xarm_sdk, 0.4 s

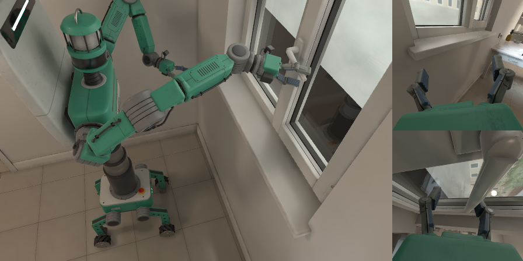R 752 -322 1421, 91 -37 -18, 2 -40 91, 67. L 432 222 1057, 74 -67 -7, -63 -72 30, 116. Base. Camera 304 -970 1989, 11 64 -76, 99 -17 0
right.set_servo_cartesian([751.7, -322.2, 1420.7, 101.2, -21.2, 64.0])
right.set_gripper_position(494)
left.set_servo_cartesian([432.4, 222.2, 1057.3, 103.0, -72.0, 35.1])
left.set_gripper_position(850)
base.move(0.0, 0.0, 0.0)

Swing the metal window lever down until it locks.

right.set_servo_cartesian([753.6, -291.2, 1379.0, 114.5, -36.1, 58.4])
right.set_gripper_position(465)
left.set_servo_cartesian([435.2, 221.1, 1056.7, 103.1, -71.9, 35.0])
base.move(0.2, 0.1, 0.0)
